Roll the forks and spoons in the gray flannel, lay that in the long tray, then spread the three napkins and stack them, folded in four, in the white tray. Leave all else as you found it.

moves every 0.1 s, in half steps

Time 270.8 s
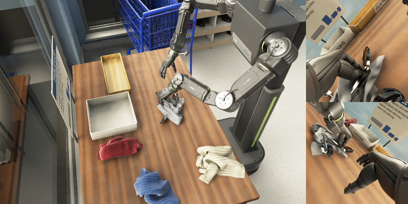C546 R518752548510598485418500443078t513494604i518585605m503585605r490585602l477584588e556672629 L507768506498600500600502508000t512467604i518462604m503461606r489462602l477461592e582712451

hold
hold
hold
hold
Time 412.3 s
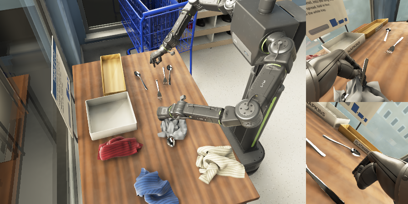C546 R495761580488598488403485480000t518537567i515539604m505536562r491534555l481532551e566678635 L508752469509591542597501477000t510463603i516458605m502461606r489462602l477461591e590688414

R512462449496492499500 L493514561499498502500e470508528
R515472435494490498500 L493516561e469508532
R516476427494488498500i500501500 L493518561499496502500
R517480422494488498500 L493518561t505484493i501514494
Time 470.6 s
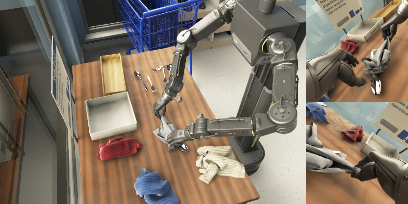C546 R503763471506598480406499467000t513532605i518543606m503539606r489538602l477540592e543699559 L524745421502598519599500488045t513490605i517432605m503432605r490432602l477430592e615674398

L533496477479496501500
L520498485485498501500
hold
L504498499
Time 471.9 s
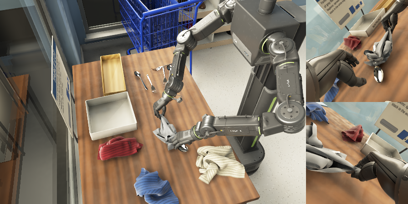C546 R503763471506598480406499467000t513532605i518543606m503539606r489538602l477540592e543699559 L529744417500600509600500490045t513490605i517432605m503432605r490432602l477430592e619672396

Lt518490500i501488499m500494501r500498500
Lt539471492i502469493m500481502r499490500l498496499
Lt544453478i503461486m500454492r498474497l495488496
Lt525443464i504463479m500451483r497458487l491475487
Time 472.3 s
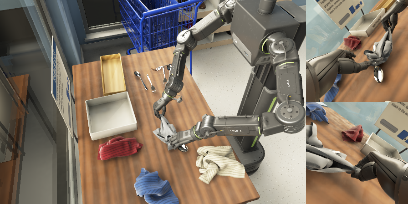C546 R503763471506598480406499467000t513532605i518543606m503539606r489538602l477540592e543699559 L529744417500600509600500490045t557456593i520397597m503399605r488413601l474422590e619673396

Lt499449464i503480486m500463480r497463484l492475485
Lt487467476i502491492r498477486l494480484
Lt491486489i500497497m500497497r499490492l498494494
Lt496500501i496510509m500511509r499497498l499498498
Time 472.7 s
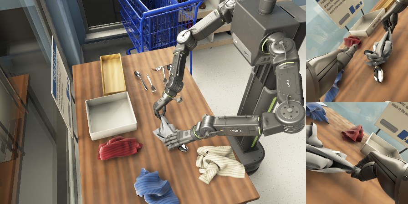C546 R503763471506598480406499467000t513532605i518543606m503539606r489538602l477540592e543699559 L529744417500600509600500490023t551415562i522383585m503375589r486382585l467400576e619673396

Lt496514510i492536521m500550517r500521513l501510507
Lt488526512i493563521m501580494r504565510l506541511
Lt478535506i496563510m502571469r506581478l512563491
Lt473536496i499540500m502539459r505559459l512553469
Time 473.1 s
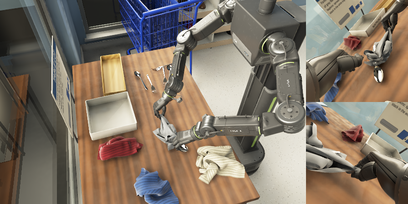C546 R503763471506598480406499467000t513532605i518543606m503539606r489538602l477540592e543699559 L529744417500600509600500490000t533443574i513447608m504458579r490458583l472456580e619673396

Lt481524494i500516498r502522464l511524464
Lt490512495r501503485l505504481
Li500501500m500501497r501501495l501500493
L503500503500498500500t499502499i501504499r500499496
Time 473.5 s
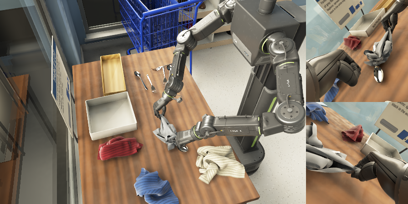C546 R503763471506598480406499467000t513532605i518543606m503539606r489538602l477540592e543699559 L529744417500600509600500490000t519461568i514456606m505464563r492467558l481467551e619672396

L503502505500494500500t498502499m500500499l500500498
L504504508500486500500i500503499
L505510510499476502500
L506514513499468502500i500501500
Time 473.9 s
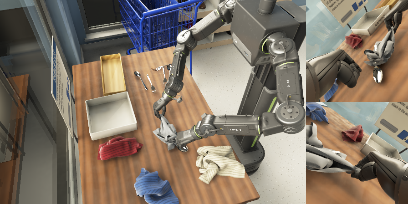C546 R503763471506598480406499467000t513532605i518543606m503539606r489538602l477540592e543699559 L529746418500600509600501499000t517463567i514460605m505464562r491466555l481467550e620673396

L508516515499462504500
L507516517499458504500
L507518517497456503500
L505518516497454503500
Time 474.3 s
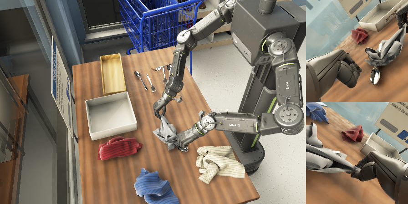C546 R503763472506598480406499467000t513532605i518543606m503539606r489538602l477540592e543699559 L530749420496600507597502523000t517463567i515461604m505464562r491466555l481467550e620677397

L506518515498454506500
L505518516498456506500
L506518515498456506500e481526513
L505518516497456503500
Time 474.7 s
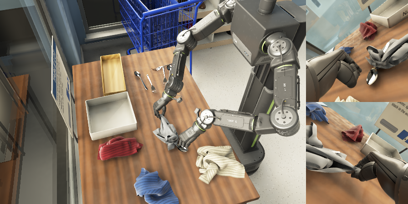C546 R503763471506598480406499467000t513532605i518543606m503539606r489538602l477540592e543699559 L531752422492600505590505544000t517463567i515461604m505464562r491466555l481467550e619682399

L507518517497456503500
L507518517497456503500
L508516515499456504500
L506516515499460504500
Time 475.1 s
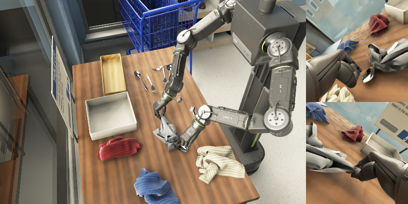C546 R503763472506598480406499467000t513532605i518543606m503539606r489538602l477540592e544699559 L531755424489599502573507568000t517463567i515461604m505464562r491466555l481467550e615687402

L504512512497470503500
L503510509497480501500
hold
L501500503500494500500
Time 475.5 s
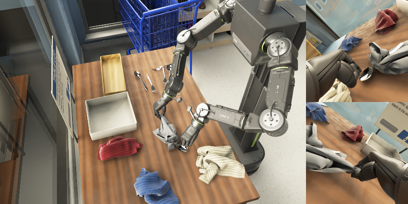C546 R503763472506598480406499467000t513532605i518543606m503539606r489538602l477540592e544699559 L532757426488599499565508576000t517463567i515461604m505464562r491466555l481467550e613690404

L501498503
hold
hold
L501502503
L501506503
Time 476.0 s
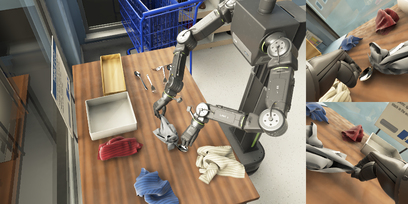C546 R503763471506598480406499467000t513532605i518543606m503539606r489538602l477540592e544699559 L532757426488599499564508576000t517463567i515461604m505464562r491466555l481467550e612691404

L501512503
L501516503
L502522501
L502524501
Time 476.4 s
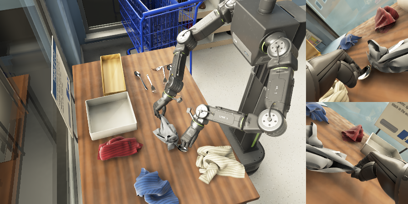C546 R503763472506598480406499467000t513532605i518543606m503539606r489538602l477540592e544699559 L532761425488599500564508576000t517463567i515461604m505464562r491466555l481467550e612692405

L502524501
L501524503
L501526503
L501526503
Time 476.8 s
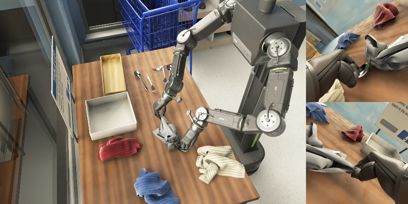C546 R503763471506598480406499467000t513532605i518543606m503539606r489538602l477540592e544699559 L532765426488599500564508576000t517463567i515461604m505464562r491466555l481467550e612694406

L502524501
L502522501
L501518503
L501514503
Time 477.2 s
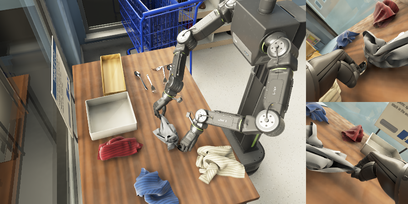C546 R503763472505598480406498467000t513532605i518543606m503539606r489538602l477540592e544699559 L532768425487599499564509576000t517463567i515461604m505464562r491466555l481467550e612695407

hold
hold
hold
R496498505
R494496511498500499500
